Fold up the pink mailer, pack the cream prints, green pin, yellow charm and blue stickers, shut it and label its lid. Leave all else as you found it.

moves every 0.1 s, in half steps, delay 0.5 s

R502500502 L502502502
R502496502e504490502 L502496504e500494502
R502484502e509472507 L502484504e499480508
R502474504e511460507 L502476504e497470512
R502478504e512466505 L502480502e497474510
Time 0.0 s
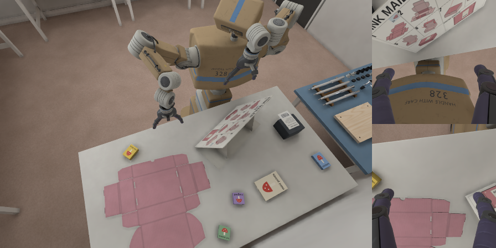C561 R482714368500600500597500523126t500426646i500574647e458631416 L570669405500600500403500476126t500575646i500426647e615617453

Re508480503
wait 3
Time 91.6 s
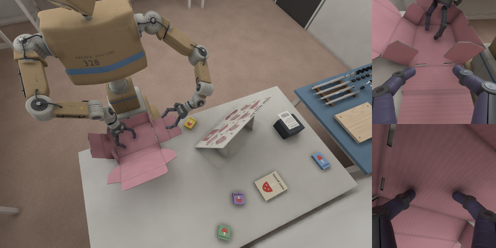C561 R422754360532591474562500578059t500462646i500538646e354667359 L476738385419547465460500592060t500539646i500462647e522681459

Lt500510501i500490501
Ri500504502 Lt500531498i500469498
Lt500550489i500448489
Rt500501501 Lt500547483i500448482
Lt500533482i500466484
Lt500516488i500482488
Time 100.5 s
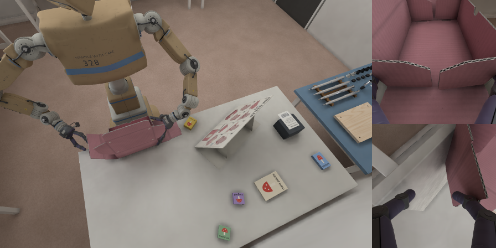C561 R366745350578538450554419522060t500461646i500538647e277676385 L456753376419547465460500592126t500594633i500409635e511691449

R547468516499484532500
R549472518495490534500
R553476520493494534500
R552482522491496533500e565498439 Lt500496502i500506503
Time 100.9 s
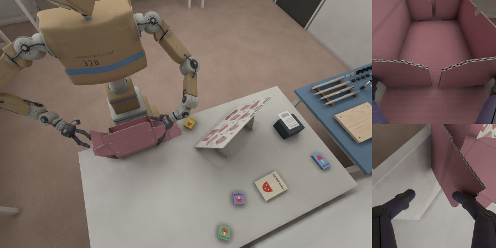C561 R374737351582541460552417521060t500461646i500538647e276672383 L456753376419547465460500592126t500595633i500408635e510692449

R547488520490498529500e579496436 Lt500495503i500507504
R527494510493500517500e555496460 L500502502i500508504
R510498505497500508500 Lt500494504i500508505
R502502502500500502500 Li500509505
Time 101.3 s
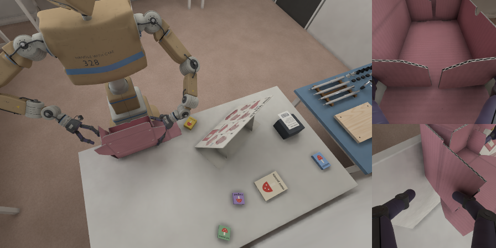C561 R384731354574558466567431528060t500461646i500538647e279667377 L456753376419547465460500592126t500595632i500408635e510692449

Ri500502500
Lt500496503i500508505
Li500507504
Ri500503500 Lt500497502
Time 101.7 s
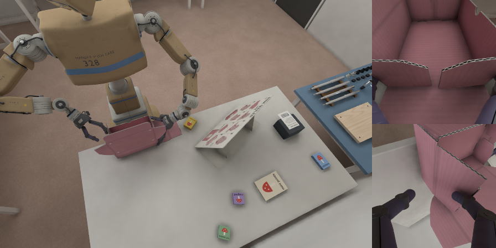C561 R392728357564567463577445532059t500461646i500537647e292667366 L456753376419547465460500592126t500594633i500409635e511692449

R498502502 Lt500498501i500505503
Li500504503
Lt500499501i500503502
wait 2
Lt500497502i500506503
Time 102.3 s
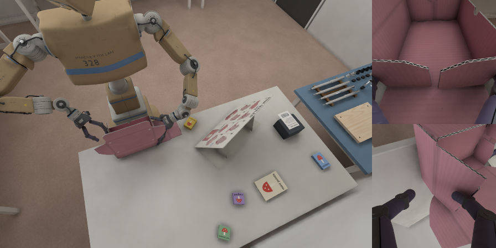C561 R392728357563568463577445532059t500461646i500537647e293666366 L456753376419547465460500592126t500593633i500409635e511692449

R511506507498500506500 Lt500498501i500504502
R533514515495500516500i500503500
R545526516492500525500i500502500 Li500503502
R541536511487500531500
R532544505485500535500 Lt500497502i500505503
R524546500485500535500e679484491
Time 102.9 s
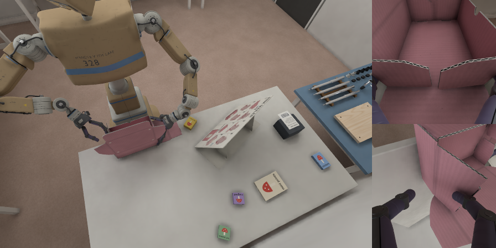C561 R392729357563568463577445532060t500461646i500538646e292666366 L456753376419547465460500592126t500594633i500408635e511692449

R514534497486502527500e640486503 Li500506503
R506518496
R500508498498502506500i500500501 Li500505503
Ri500499501
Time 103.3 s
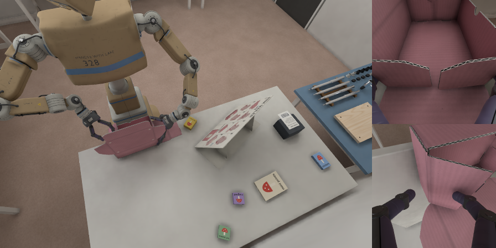C561 R400733359553574459584460535060t500461646i500538646e316665356 L456753376419547465460500592126t500594633i500408635e510692449

Ri500498501
R498502500
Ri500497500
Ri500496500
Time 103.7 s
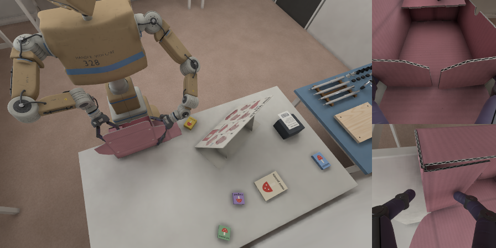C561 R403739359540578452590478538062t500461646i500540646e341663355 L456753376419547465460500592126t500594633i500409635e510692449

R500504500500500502500t500505500i500495500
R504512502498500506500
R508518505495500510500t500505500i500495500e547498510
R507520507495500512500t500505500i500495500e557494513
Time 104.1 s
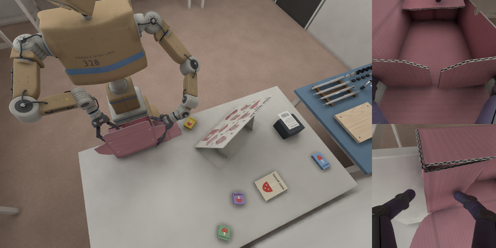C561 R403740359539579452590479538063t500461646i500541647e343663355 L456753376419547465460500592126t500594633i500409635e510692449

R506518504495500512500t500506500i500495500e555492517
R504520504493500515500t500506500i500499500e562490521
R500520502490500521500t500506500e572488528
R498518500490502523500t500501499i500499499e572488532
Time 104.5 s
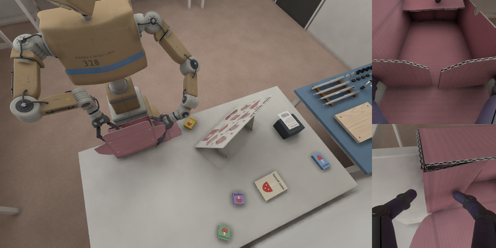C561 R403740359537579452590480538057t500465646i500539647e344664355 L456753376419547465460500592126t500594633i500409635e511692449

R496520500492502521500t500506498i500489498e562488531
R494518500492500519500e548494528
R494516500493500517500e538500525
R494512500495500514500t500504499i500492499e528498520
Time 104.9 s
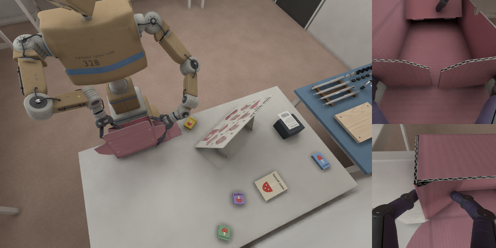C561 R405744360530580449592491539047t500471646i500535647e357662358 L456753376419547465460500592126t500594633i500409635e511692449

R492508499497500508500t500504499i500493499e519492514
R492502499i500494499e506490502
R490500497500500496500t500503500i500494499e498486496
R490498497502500494500t500504500i500493499e489488489
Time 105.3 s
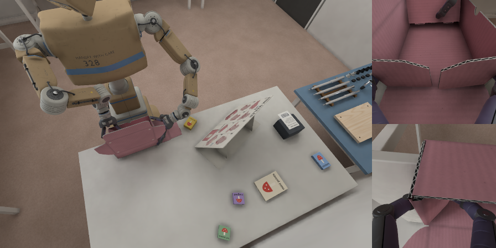C561 R404748359517581443592507539039t500476645i500531646e370660365 L456753376419547465460500592126t500594633i500409635e511692449

R492498499503500492500t500505499i500492498
R494498500503500492500t500506499i500490498 Lt500499501i500502502
R494500500502500494500t500507498i500488497 Li500501501
R496500498t500508498i500488497
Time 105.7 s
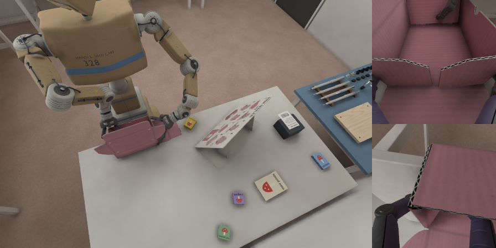C561 R403749359512580442591514538031t500479644i500527646e374658367 L456753376419547465460500592126t500593633i500409635e510692449

Rt500509498i500487497 Li500501500
R498500502502500494500t500510497i500487497 Li500500499
R498500502505500488500t500511496i500487496
R496500502505500486500t500512496i500484495
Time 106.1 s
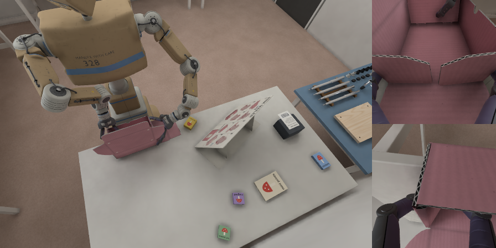C561 R402749358517580443592508539027t500481645i500525645e371657365 L456753376419547465460500592126t500593633i500411636e510692449

R496500502505500488500
hold
hold
Ri500484494
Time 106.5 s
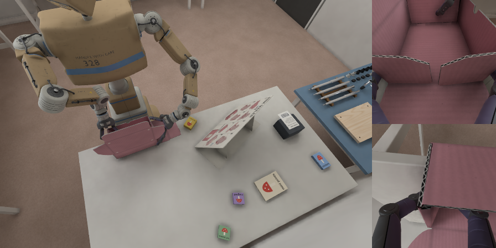C561 R401749358519581444592505539019t500484645i500520645e369656364 L456753376419547465460500592126t500593634i500410636e511692449

hold
R500502502498500506500
R502504502495500514500
R502504504493500517500t500513494i500482493e546498528
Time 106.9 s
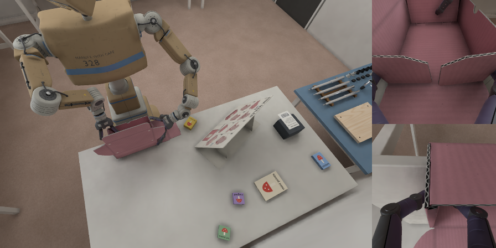C561 R401748358525581446592497538018t500485645i500520646e364656361 L456753376419547465460500592126t500593634i500409635e511692449

R500502504493500517500t500516493i500478492
R500504502493500515500t500519491i500475489e538496525
R500504502495500514500t500521489i500472487
Rt500522488
R496504500498500504500t500524488i500471487
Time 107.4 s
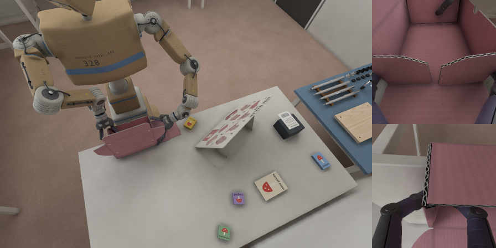C561 R401749358521581445592502539018t500485645i500520645e367656362 L456753376419547465460500592126t500593634i500409635e511692449

Rt500525487i500470486
Ri500469485
Rt500526486i500468485
R496504502502500496500t500527485i500467484
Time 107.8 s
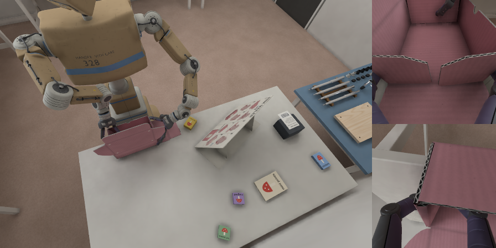C561 R402749358513580442591514538018t500484646i500519645e375655367 L456753376419547465460500592126t500593634i500409635e510692449

R496502502505500490500e485490487
R496502500505500488500t500528484i500466482
R496500500505500486500
R496500502507500487500
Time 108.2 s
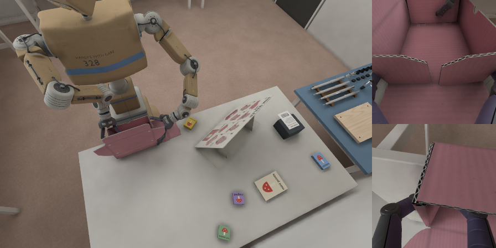C561 R401749358512580441591514538018t500484646i500519645e375655368 L456753376419547465460500592126t500593634i500409635e510692449

R498498502505500486500t500524486i500469484
R500498502503500492500t500520489i500474487
Rt500520489i500476488
hold
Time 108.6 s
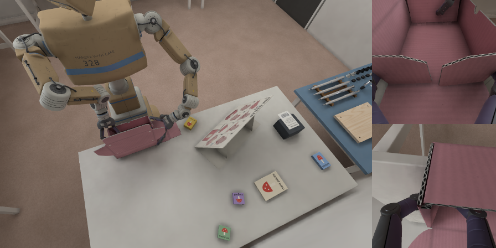C561 R401749358518581444592506538014t500486645i500517645e372654365 L456753376419547465460500592126t500594633i500409635e510692449

Rt500520488i500476487
R500502502
R502504502498500506500
R502504502495500514500
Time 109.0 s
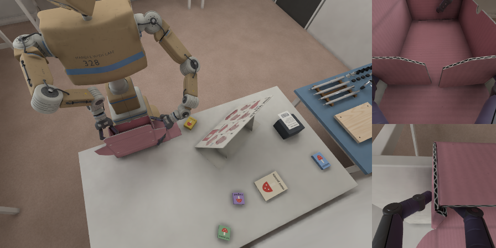C561 R401748358525581446592497538003t500491642i500511643e366653362 L456753376419547465460500592126t500595633i500409635e511692449

R502502502493500515500
R502502502493500515500
R502504502493500515500
R502504502493500515500
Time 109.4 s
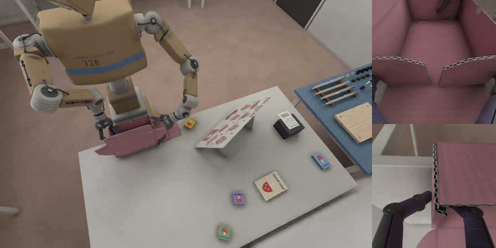C561 R401748358524581446592498538003t500491642i500511643e366653361 L456753376419547465460500592126t500595633i500409635e511692449

R500502502495500510500
hold
hold
R500502502498500506500t500518490i500480491
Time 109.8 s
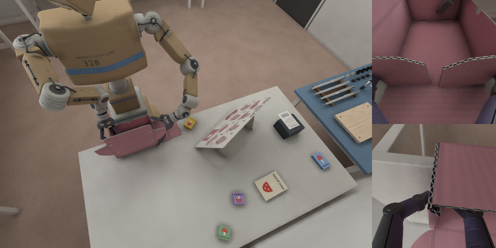C561 R401749358515581443592510538003t500491643i500511643e372654365 L456753376419547465460500592126t500595633i500409635e511692449

R502502504495500510500t500512494i500488496
R502502504495500508500t500509496i500494499
Rt500507497i500498500
Rt500505497i500501501
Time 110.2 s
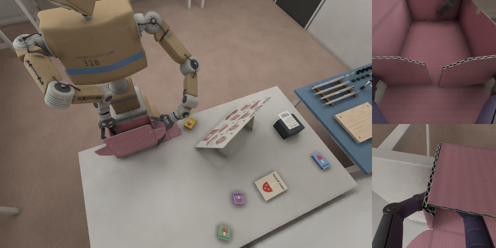C561 R401749358511580441591515538003t500491643i500511642e376655368 L456753376419547465460500592126t500595633i500408635e511692449

Rt500504498i500503501
Rt500503498i500503501
Rt500506498i500499500
Ri500499501
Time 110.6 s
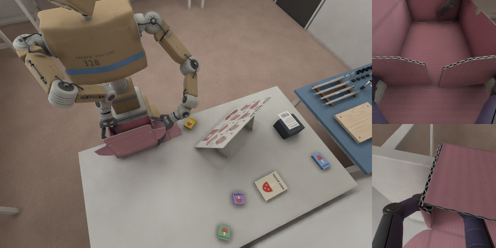C561 R401749358508579439590520538004t500490644i500511643e378656370 L456753376419547464460500592126t500595633i500408635e511692449

Rt500503500i500496499
hold
hold
Rt500504499
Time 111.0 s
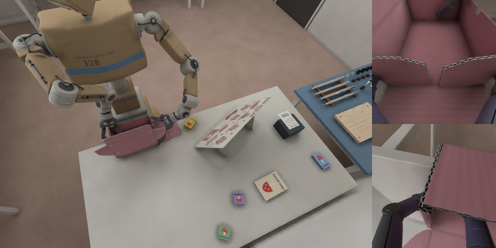C561 R401749358507579439590521538008t500489643i500514645e378656370 L456753376419547464460500592126t500594633i500408635e511692449

Lt500499500i500500501
Lt500499500i500500501
Lt500502499i500499500
Rt500504499 Lt500504497i500497498
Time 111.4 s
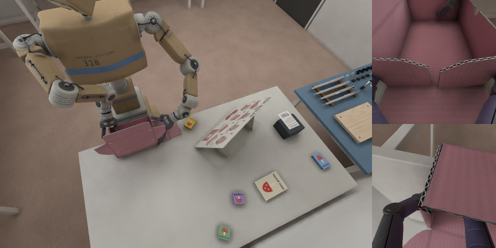C561 R401749358507579439590521538007t500489645i500513645e378656370 L456753376419547465460500592126t500594633i500409635e511692449

Lt500506495i500494497
Rt500502499i500499500 Lt500507494i500490493
Rt500501500i500500501 Lt500505496i500493496
hold
Rt500502500i500499500 L504500502
Rt500503499i500498499 L517496507
L533488515500502500500
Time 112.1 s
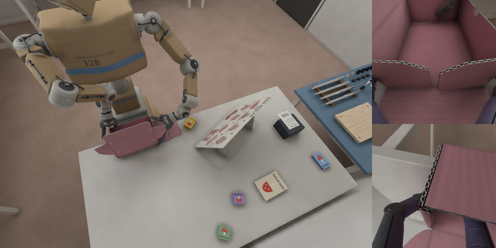C561 R401749358507579439590521538007t500490645i500514645e378656371 L456753376419547465460500592126t500597630i500404633e510692449

L541470517
L541454517
Ri500498500 L537446519
L535444517
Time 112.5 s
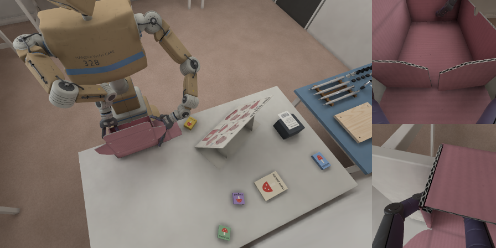C561 R401749358507579439590521538008t500489645i500514646e378656371 L456753376419547465460500592126t500602627i500397628e511691449

L529452514
L521460512
L509478507
Rt500503499
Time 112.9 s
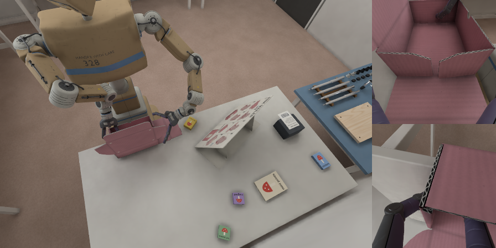C561 R401749358507579439590521538008t500490645i500514645e378656371 L464747379419547465461500592126t500602626i500397629e516687453

hold
hold
Lt500499500i500501500
Lt500495504i500505504
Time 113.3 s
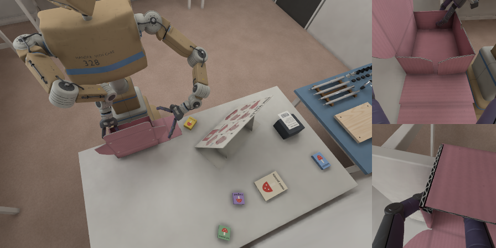C561 R401749358507579439590521538008t500490645i500514646e378656371 L471736382419547465461500592126t500602626i500397629e521682458

Lt500487511i500514510
Lt500479516i500522514
Lt500478515i500524514
hold
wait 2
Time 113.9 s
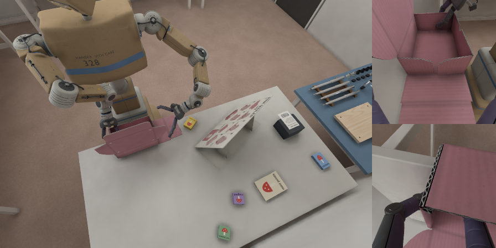C561 R401749358507579439590521538008t500490645i500514646e378656370 L472735382419547465461500592126t500600627i500399630e521682458

hold
Rt500502500 L496508526493506485500t500493500i500508500
Rt500501500i500499500 L496516552484514469500t500488500i500513500
Rt500499500i500501500 L497524566479518456500t500488500i500512500
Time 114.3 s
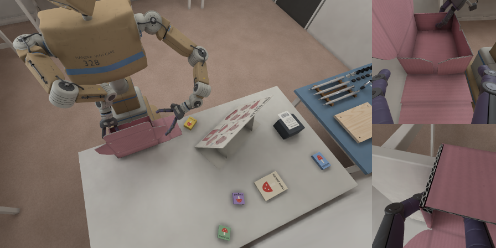C561 R401749358507579439590521538008t500490645i500514646e378656370 L472735382419547465461500592126t500577645i500423645e521682458

Rt500496500i500504500 L496528570476520450500t500491500i500512500
Rt500493500i500506500 L498528568474522446500t500493500i500512500
Rt500479500i500518500 L501528562474522446500t500495500i500512500
Rt500476500i500521500 L501528558476522448500t500495500i500512500
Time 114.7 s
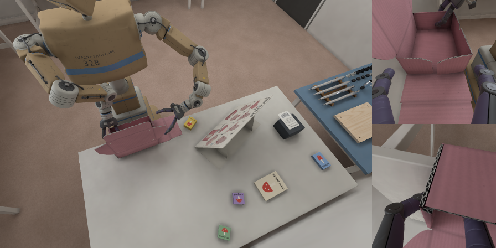C561 R401749358507579439590521538007t500490645i500514646e378656370 L471736384420550466463504593126t500573646i500428647e522681460

Rt500481500i500517500 L504528552476522448500t500494500i500512500
Ri500509500 L506530547474522446500t500492500i500511500
R498498500 L509530543474522448500t500491500i500505500
R498480500503500492500 L511528537474522448500t500491500i500504500
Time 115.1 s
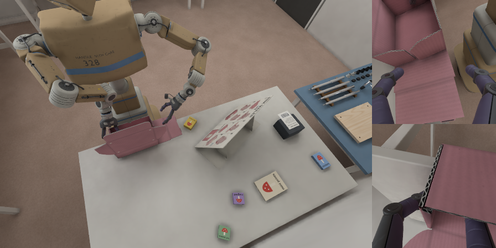C561 R401749358507579439590521538014t500486646i500517646e378656371 L472742399437570466483531594099t500559646i500444647e527677474

R496460502507500485500e484448479 L511530535474522446500t500492500e491506539
R496446502510502481500e480428476 L512530529474520446500t500502500i500501500
R494440500510502479500e468430471 L514528525474520448500t500495499i500514498
R489448493514502477500e437440459 L518530522474520448500t500497500i500505500
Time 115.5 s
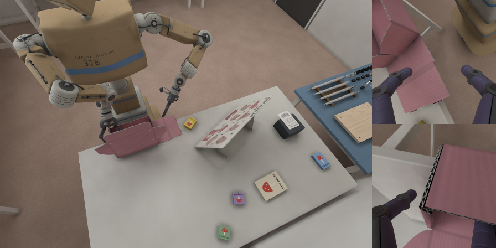C561 R401749358507579439590521538057t500463646i500537646e378656370 L474748410462583459515549586077t500552646i500458647e528674483

R483462489518500477500e402460446 L523532518474518446500t500484498i500518496
R474484478522500480500e363490437 L527532510472518444500t500498500i500493501
R464504469523498484500e336512441 L530532506473520442500i500492501
R472518474515498489500 L528528500474518444500
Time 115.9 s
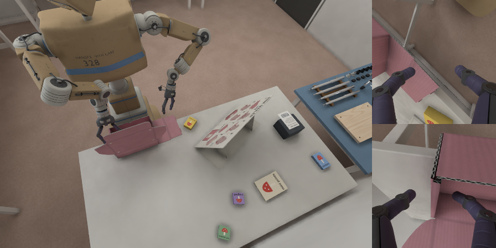C561 R401741358515580442592510538059t500462646i500538646e375647367 L477754417487584447549552570065t500543646i500461647e526676492

R485526487509498493500 L524526496476516450500
R494528498 L516516495482510468500
R496524500
R496522500
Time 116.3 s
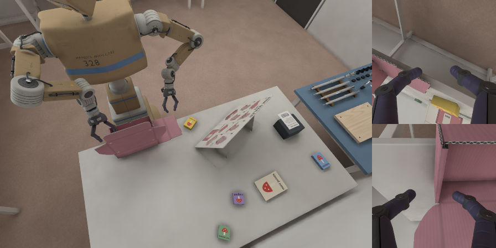C561 R398733355527584452593491537059t500462646i500538646e355639356 L482761420508574433577539551043t500533645i500473645e516687502

R494522500
R494520502i500499501
hold
R500490500
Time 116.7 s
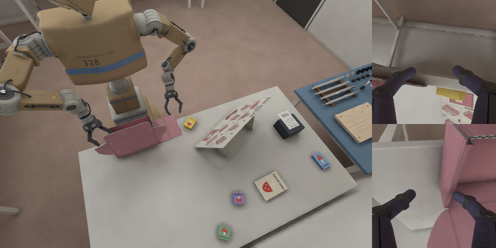C561 R395737352532585459591483537059t500462646i500538646e338644352 L488765419521557421591518537059t500538646i500463647e507695505

R500470502
R502458504
R506458504
R531468513500494502500
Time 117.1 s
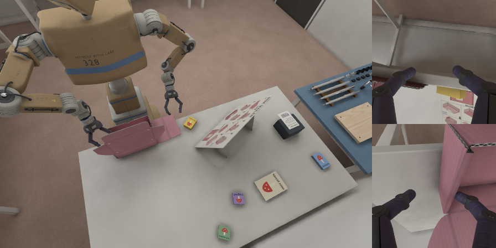C561 R394741352533585459591482537061t500462646i500540646e336647352 L488765419521556420591517537060t500538646i500462647e506695505

R562478523500486506500e571474514
R584492531497478510500e591484521 L500502502
R592504534497472512500e588498525
R584520529499468512500e566510523
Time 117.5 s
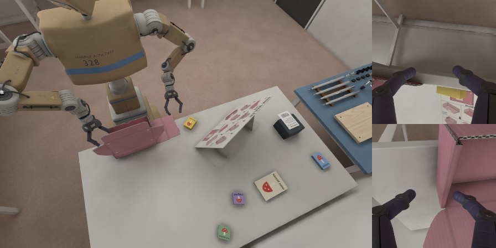C561 R394735352533585459591482537059t500462646i500538647e337643352 L488765419521556420591517537060t500538646i500462647e506695505

R570538522499466512500
R545560514499468512500
R524574504499468512500
R504574496499474510500
